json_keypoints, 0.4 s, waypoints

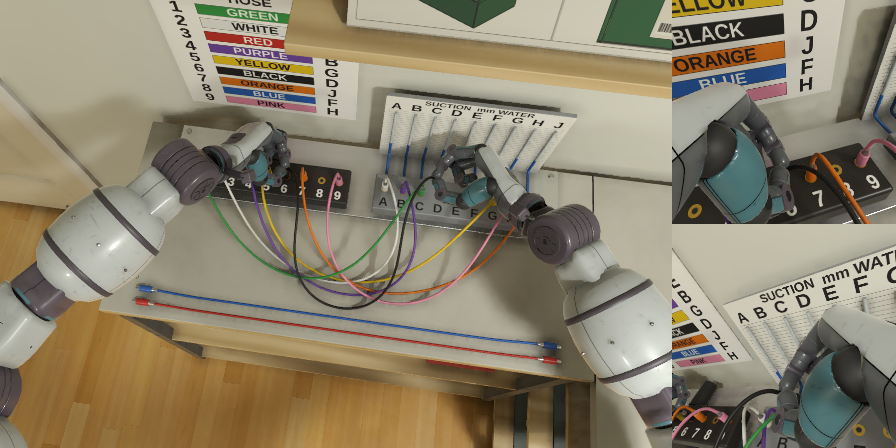R 939 -107 141, -1 83 -56, 100 2 0, 0, tips 24 48 134, 28 65 136, 9 56 78. L 946 179 74, 0 -47 -88, -100 -2 1, 0, tips 22 -48 134, 28 -64 136, 9 -56 79. Base. Camera 478 -9 1094, 34 6 -94, 16 -99 -1
{"right": {"points": [940.5, -206.8, 208.1, 928.9, -107.6, 140.9, 948.9, -107.2, 140.9], "thumb": [23.7, 47.9, 134.2], "index": [27.8, 64.8, 136.1], "middle": [8.6, 56.4, 77.9]}, "left": {"points": [946.1, 235.3, 179.9, 936.3, 178.9, 73.9, 956.3, 179.2, 73.8], "thumb": [22.1, -48.2, 134.2], "index": [27.9, -64.4, 136.0], "middle": [8.7, -55.9, 78.9]}, "base": [0.0, 0.0, 0.000]}

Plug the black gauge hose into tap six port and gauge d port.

{"right": {"points": [940.5, -207.0, 207.9, 928.8, -107.7, 140.8, 948.8, -107.4, 140.8], "thumb": [25.8, 59.2, 128.0], "index": [29.7, 54.7, 129.9], "middle": [8.7, 56.4, 78.0]}, "left": {"points": [946.1, 235.2, 178.0, 934.1, 178.9, 72.0, 958.5, 179.3, 71.8], "thumb": [24.9, -40.0, 133.6], "index": [26.2, -77.1, 135.2], "middle": [8.8, -55.1, 94.5]}}
